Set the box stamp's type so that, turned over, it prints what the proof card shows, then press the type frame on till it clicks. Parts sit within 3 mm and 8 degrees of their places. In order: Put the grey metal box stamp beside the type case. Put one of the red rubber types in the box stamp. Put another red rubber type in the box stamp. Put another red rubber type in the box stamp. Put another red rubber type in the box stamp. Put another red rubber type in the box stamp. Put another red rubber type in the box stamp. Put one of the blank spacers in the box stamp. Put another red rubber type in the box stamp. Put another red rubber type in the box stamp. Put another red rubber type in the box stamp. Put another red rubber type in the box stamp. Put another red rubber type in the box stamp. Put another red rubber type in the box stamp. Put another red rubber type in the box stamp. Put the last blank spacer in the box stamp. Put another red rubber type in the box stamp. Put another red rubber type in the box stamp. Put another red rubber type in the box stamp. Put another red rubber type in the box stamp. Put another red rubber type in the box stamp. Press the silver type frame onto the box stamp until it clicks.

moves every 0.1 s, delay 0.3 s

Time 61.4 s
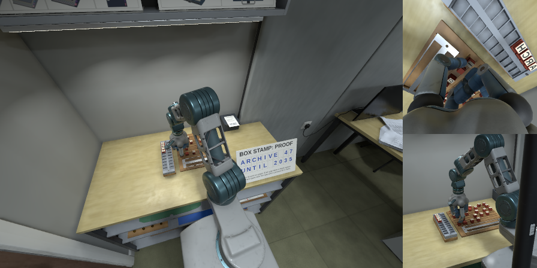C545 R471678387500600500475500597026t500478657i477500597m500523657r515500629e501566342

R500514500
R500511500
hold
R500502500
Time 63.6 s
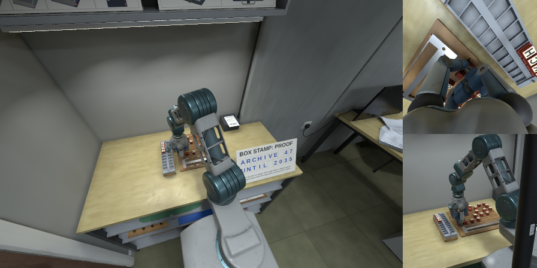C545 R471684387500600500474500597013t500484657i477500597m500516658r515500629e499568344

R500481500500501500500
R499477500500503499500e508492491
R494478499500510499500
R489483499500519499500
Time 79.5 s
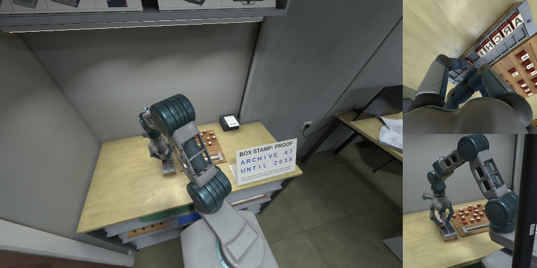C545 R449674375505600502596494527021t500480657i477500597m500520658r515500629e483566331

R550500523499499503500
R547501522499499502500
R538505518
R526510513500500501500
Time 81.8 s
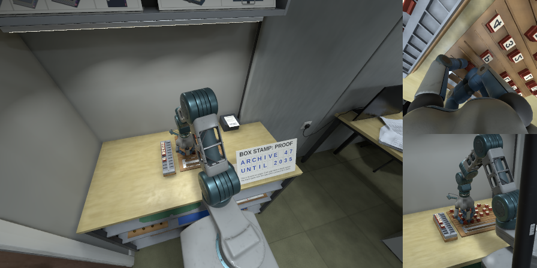C545 R480684390500600500596500528021t500480657i477500597m500520658r515500629e501567344

Rt500505499m500493498
Rt500506499m500491498
Rt500507498m500490496
Rt500507497m500489495
Rt500508495
hold
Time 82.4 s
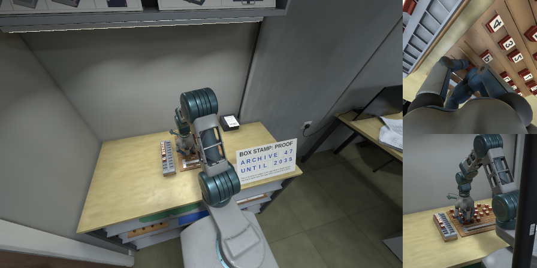C545 R480684390500600500596500528014t500484659i477500597m500517659r515500629e501567344

hold
hold
R500496500
R500491500
R500484500
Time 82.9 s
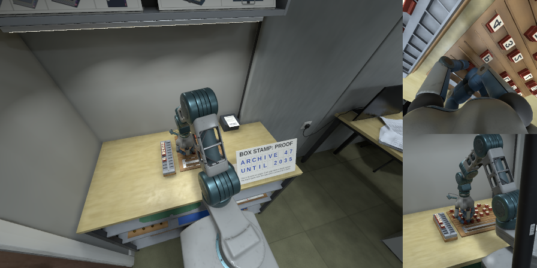C545 R480684390500600500596500528013t500484657i477500597m500517659r515500629e501567344

R499479499
R493478496500500499500
R485481490500501498500
R472488482501501497500
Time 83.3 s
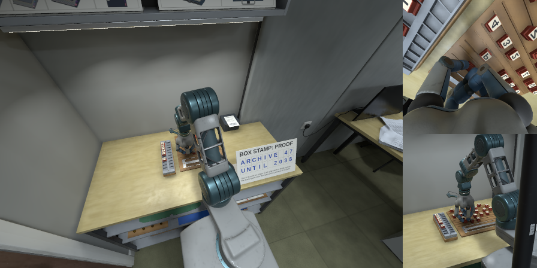C545 R480681389500600500596500528013t500485657i477500597m500517659r515500629e502565342

R462494476501500496500
R455498471501500495500
R452500469501501494500
R458501472501501495500
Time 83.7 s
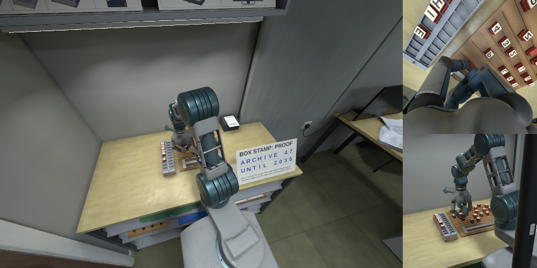C545 R474673385502600501596498527013t500485657i477500597m500517659r515500629e499562336

R466501478501501496500
R480502487
R489503493501500499500
R496502497
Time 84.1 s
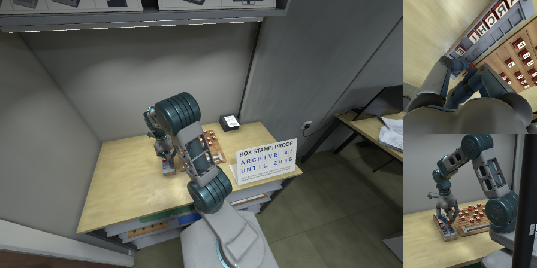C545 R455673373510600502596490527013t500485657i477500597m500517659r515500629e486563328

hold
R500500500
hold
hold
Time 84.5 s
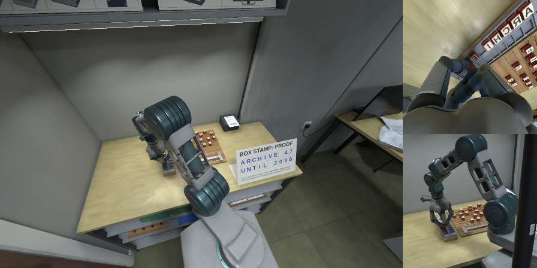C545 R449674369512599504596488526013t500485657i477500597m500517659r515500629e481565326

R500505500500500497500
R499510499501500495500
R497512499
R497509499
R501506501499500505500
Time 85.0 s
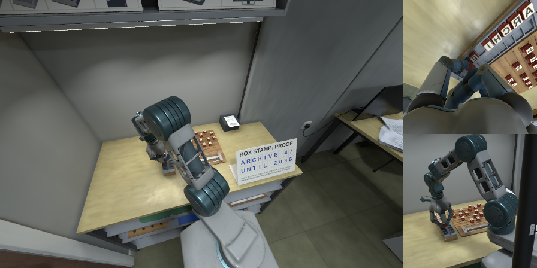C545 R449674370513599504596486526013t500485657i477500597m500517659r515500629e480565327

R503504501498500510500
R504502501498500508500
R502500500499500504500
hold
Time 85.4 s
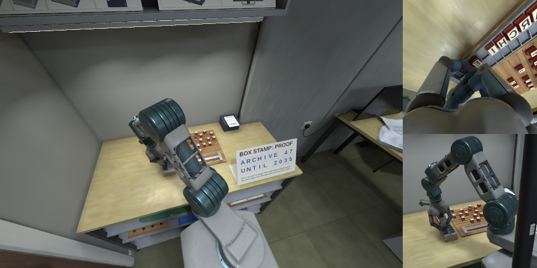C545 R448678369514599504595485526013t500485657i477500597m500517659r515500629e478567328

hold
hold
Rt500489499m500508500
Rt500490498m500507500
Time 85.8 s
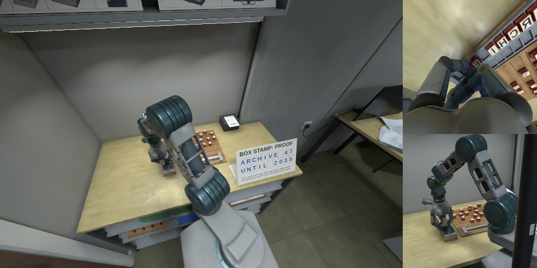C545 R449679369507600502596493526013t500484657i477500597m500517659r515500629e481566329

Rt500490497m500507499
Rt500497501m500503500
Rt500502502m500500499
Rm500499500
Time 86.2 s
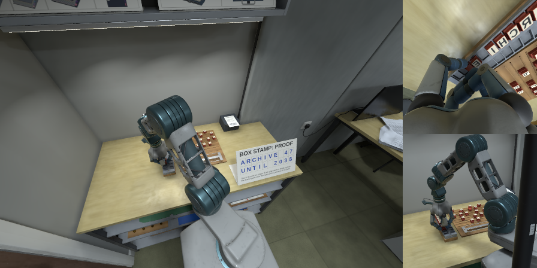C545 R449679369507600502596493526024t500477656i477500597m500521658r515500629e481566329

Rt500503501
Rm500499500
hold
Rt500501500
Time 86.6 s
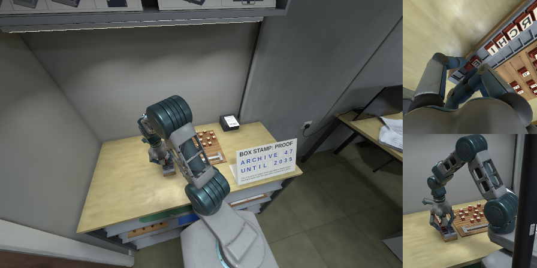C545 R449679369507600502596493526028t500476657i477500597m500523658r515500629e481565329

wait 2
R500495500
R500490501
R501486503500497500500
R503485507499493500500
R507489515498483500500
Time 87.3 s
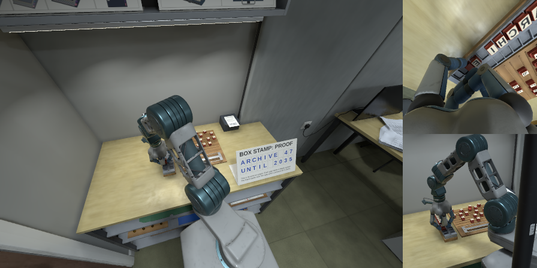C545 R449678369506600502596493526025t500478657i477500597m500523658r515500629e482565328

R510495524498473501500
R515499535497462501500
R518500543497454501500
R520500546497449502500
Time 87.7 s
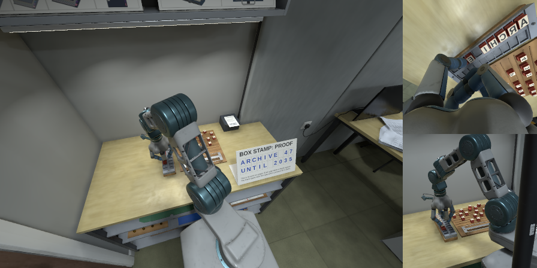C545 R451672374506600502590494543025t500478657i477500597m500523658r515500629e485564329

R521500546498448502500
R520500544499450502500
R517502541499454502500
R513507533499464502500
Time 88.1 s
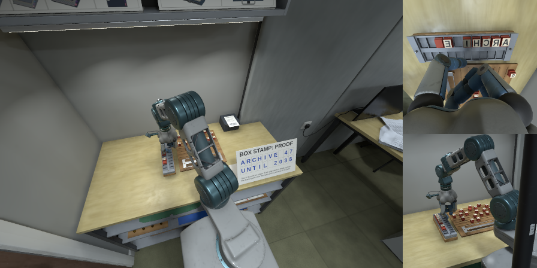C545 R458672391503600500544498590025t500478657i477500597m500523658r515500629e490568340

R510512523500475501500
R506513512500486501500
R502512504501494501500
R501507501
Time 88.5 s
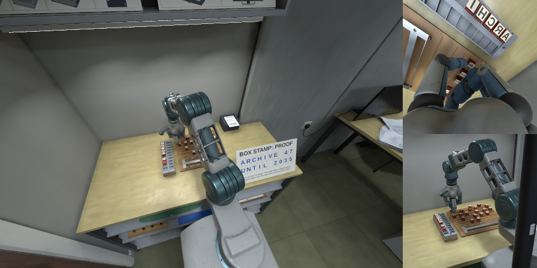C545 R465674407501600499486501599025t500478657i477500597m500523658r515500629e496575351

hold
R500500500500500500500
R500500500
hold
